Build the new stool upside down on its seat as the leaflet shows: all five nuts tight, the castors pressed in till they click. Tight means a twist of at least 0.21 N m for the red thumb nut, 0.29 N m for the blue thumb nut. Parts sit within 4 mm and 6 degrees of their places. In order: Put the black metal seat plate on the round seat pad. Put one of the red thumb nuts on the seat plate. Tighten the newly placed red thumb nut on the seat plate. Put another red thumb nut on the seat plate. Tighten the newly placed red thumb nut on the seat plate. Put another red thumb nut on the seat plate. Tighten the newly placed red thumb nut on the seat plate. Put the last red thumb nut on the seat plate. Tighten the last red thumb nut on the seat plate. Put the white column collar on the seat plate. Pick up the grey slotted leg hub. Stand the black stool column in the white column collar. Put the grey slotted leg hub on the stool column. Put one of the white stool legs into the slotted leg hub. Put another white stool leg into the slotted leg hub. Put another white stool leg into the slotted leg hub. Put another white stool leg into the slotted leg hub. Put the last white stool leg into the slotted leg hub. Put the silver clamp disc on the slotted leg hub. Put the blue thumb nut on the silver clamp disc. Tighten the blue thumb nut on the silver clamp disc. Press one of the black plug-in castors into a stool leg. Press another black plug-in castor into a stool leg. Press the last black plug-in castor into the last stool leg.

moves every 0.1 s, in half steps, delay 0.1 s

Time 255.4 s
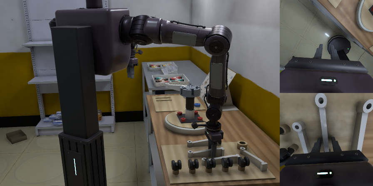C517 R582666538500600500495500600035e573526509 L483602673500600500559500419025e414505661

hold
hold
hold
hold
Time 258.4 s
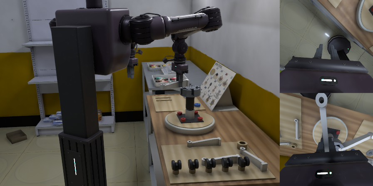C517 R553603621500600499464501593013e575508555 L483602673500600500559500419025e415505661

hold
hold
hold
R494508500
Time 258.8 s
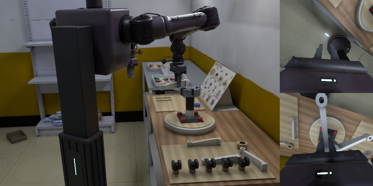C517 R552604624500600501462500593013e574508558 L483602673500600500559500419025e415505661

R493514501
R494510500
hold
hold
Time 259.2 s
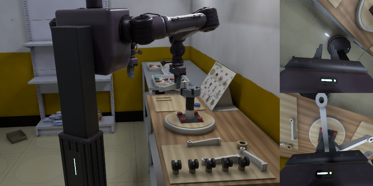C517 R551607624500600500462500593013e574509559 L483602673500600500559500419025e415505661

hold
hold
hold
R499500499
R497504497
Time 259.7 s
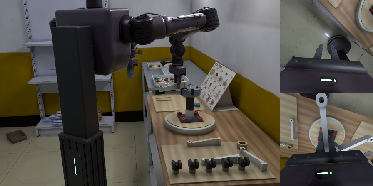C517 R551606624500600500462500593013e574509559 L483602673500600500559500419025e415505661

R497506497
R497508497
R499508499
R499508499
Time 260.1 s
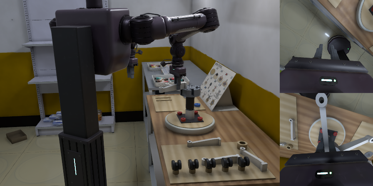C517 R551608624500600500462500593013e574510559 L483602673500600500559500419025e415505661

R497508497
R497508497
R499508499
R497508500
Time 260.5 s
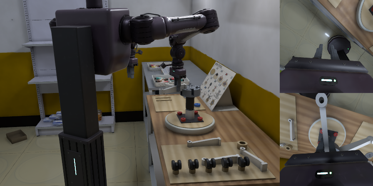C517 R551610624500600500462500593013e574511560 L483602673500600500559500419025e415505661

R496508499
R499508499
R499510499
R499508499
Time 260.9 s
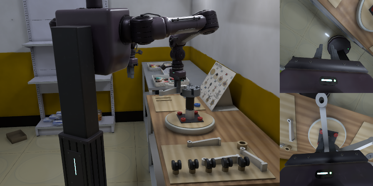C517 R551613624500600500462500593013e574512560 L483602673500600500559500419025e415505661

R499508499
R497508497
R497508497
R499508499
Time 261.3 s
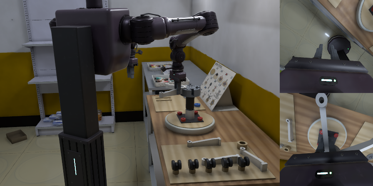C517 R552615624500600500462500593013e574513561 L483602673500600500559500419025e415505661

R499506499
hold
hold
R497500500500500500516
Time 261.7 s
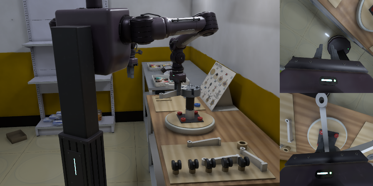C517 R552617624501600501462500593013e574514561 L483602673500600500559500419025e415505661

hold
hold
R497500497499500501500
hold
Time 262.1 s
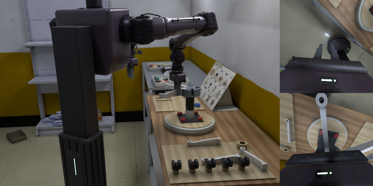C517 R552617624501600501462500593018e574514562 L483602673500600500559500419025e415505661

hold
R499498499
hold
hold
R499472499
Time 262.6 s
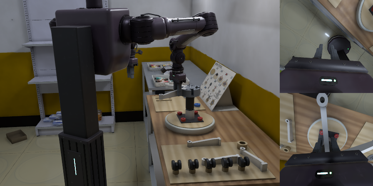C517 R552617624500600500462500593029e573514562 L483602673500600500559500419025e415505661

R500444494500500500506
R508430477500504500500
R522432455500508500500e513472448
R538460425500510500500e517486421
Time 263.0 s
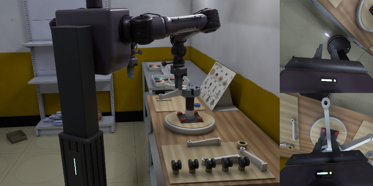C517 R553605621500600500464500593029e575510557 L483602673500600500559500419025e415505661

R551496404500514500500e515506402
R555530397500516500500e510520400
R552552402500514500500
R548568409497514500500
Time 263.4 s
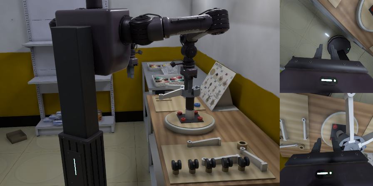C517 R565607601500600501474499597035e578510535 L483602673500600500559500419025e415505661

R544576416499514499500
R539584421500512500500
R538588425500510500500
R537590426500510500500
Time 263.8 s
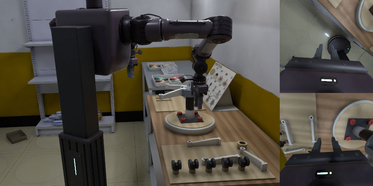C517 R575625583500600500484500599035e577517520 L483602673500600500559500419025e415505661

R535592431501510499500
R532588439501510499500
R527580445500510500500e499526507
R520562458e499526504
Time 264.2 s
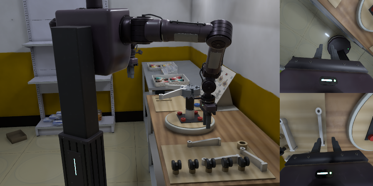C517 R583645568500600500492500600035e576521516 L483602673500600500559500419025e415505661

R513544470501504499500
R506520489
hold
hold
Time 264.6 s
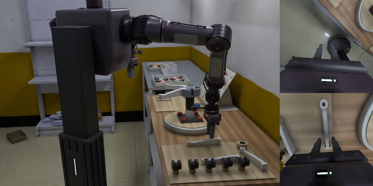C517 R586654563500600500494500600035e575525517 L483602673500600500559500419025e415505661

hold
R499498499
R497508500
R496526501
R496538501
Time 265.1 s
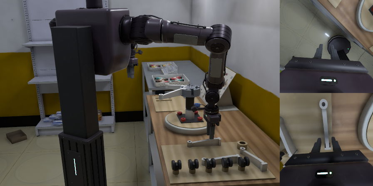C517 R586655563500600500494500600035e576525517 L483602673500600500559500419025e415505661

R496542501
R497536500
R497528500
R499516499
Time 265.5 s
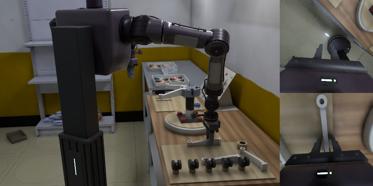C517 R586664563500600500494500600035e576530523 L483602673500600500559500419025e415505661

hold
hold
R497498500500500500465
R497498500
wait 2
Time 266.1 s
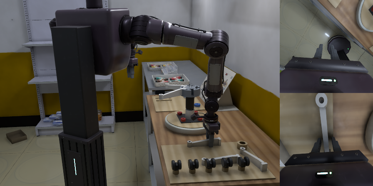C517 R585666564500600500494500600035e576532525 L483602673500600500559500419025e415505661

hold
hold
hold
hold
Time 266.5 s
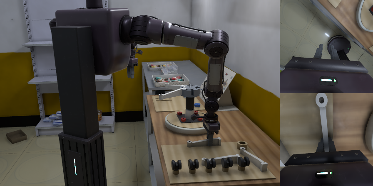C517 R585666564500600500494500600013e576532525 L483602673500600500559500419025e415505661

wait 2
R499472499
R499448499
R497434500
R497426503499494499500
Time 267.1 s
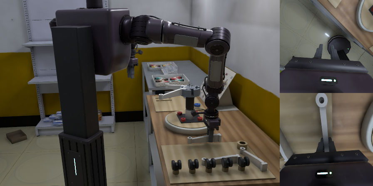C517 R586659564500600500494500600013e576528521 L483602673500600500559500419025e415505661

R499412516499478499500
R502400530500462500500
R503394542499446501500
R504390552499434501500
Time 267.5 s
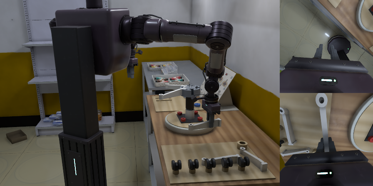C517 R586639568501600500473500596013e574522512 L483602673500600500559500419025e415505661

R504392561499424501500
R504396566499414501500e514484534
R506406574500406500500e517482551
R507416578500402500500e516482564
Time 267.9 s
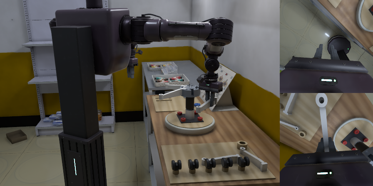C517 R588616582500600500423500563013e575519513 L483602673500600500559500419025e415505661

R505432578499398499500e514482573
R505446578499398499500e512478579
R505462578500400500500e506468588
R506474579500398500500e502470589
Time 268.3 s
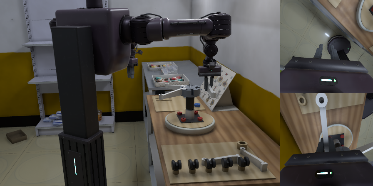C517 R589602599500600500400500491013e578514527 L483602673500600500559500419025e415505661

R507486578500398500500e496478592
R504500575500400500500
R506510571500404500500
R504516564500414500500
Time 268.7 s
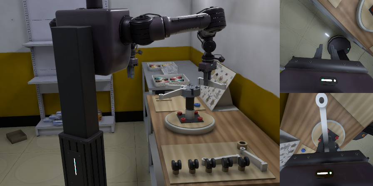C517 R591601617500600500435500424013e577509545 L483602673500600500559500419025e414505661

R502516549501434499500
R500512534501454499500
R499504516500476500500
hold
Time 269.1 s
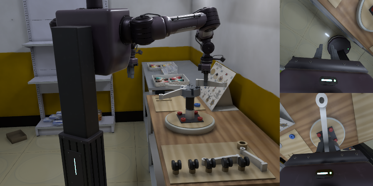C517 R592604627500600500475500403013e574509558 L483602673500600500559500419025e414505661

hold
R497498497501500499500
hold
R496500499500500500500
